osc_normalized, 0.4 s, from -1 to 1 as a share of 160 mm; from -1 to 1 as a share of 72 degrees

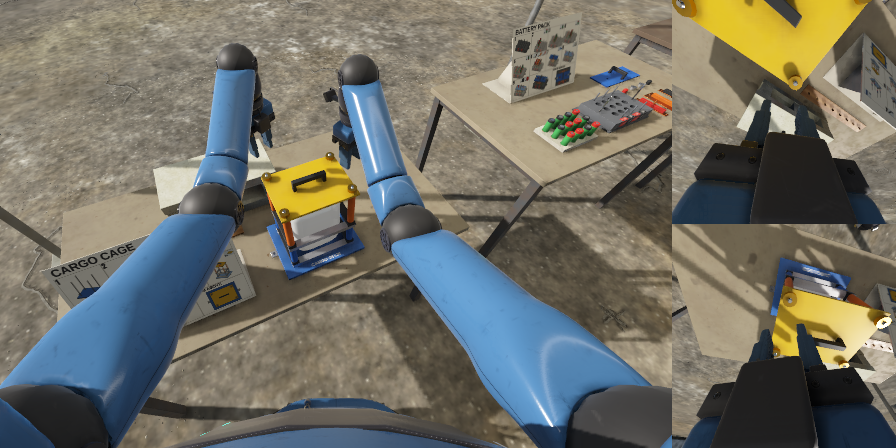R 692 -38 379, 8 2 -100, -76 65 -5, 36. L 735 199 378, 7 0 -100, -75 66 -5, 36. Base. Head 0 54. Camera 103 0 910, 58 0 -81, 0 -100 0

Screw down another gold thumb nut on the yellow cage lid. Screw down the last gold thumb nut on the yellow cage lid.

[0.107, 0.030, 0.247, 0.019, -0.052, 0.000, 0.24, 0.097, -0.002, 0.249, 0.000, -0.053, 0.000, 0.22, 0.000, 0.000, 0.000, 0.000, 0.000]
